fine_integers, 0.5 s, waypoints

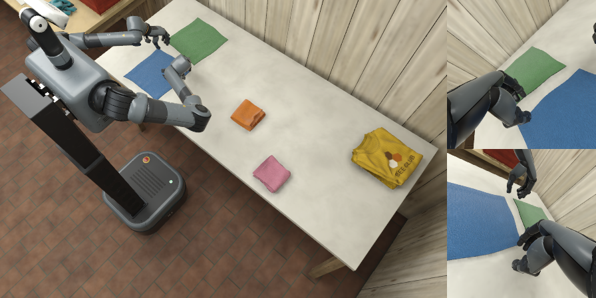R 518 -1 880, -1 1 -100, 71 70 0, 31, tips 17 23 124, 26 71 124, 6 70 125, -15 71 121. L 578 218 893, -1 0 -100, -99 13 1, 32, tips 17 -22 124, 26 -70 125, 6 -71 124, -15 -71 121. Base. Camera -128 -928 2230, 30 32 -90, 66 -75 -4
51807,-85,87999,-12038,-28907,-52,3106,1672,2304,12377,2571,7088,12446,560,7032,12459,-1473,7098,12082,57788,21781,89279,20733,-23582,-98,3202,1669,-2219,12351,2565,-7040,12484,560,-7101,12436,-1472,-7084,12078,0,0,0

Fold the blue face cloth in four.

55982,5532,84972,-19140,-24851,-22,3141,1678,2272,12382,2563,7109,12449,560,6973,12397,-1475,7061,12080,56435,25961,85167,21050,-23302,-86,3227,1661,-2233,12351,2574,-7033,12486,560,-7183,12511,-1485,-7122,12083,0,0,-1
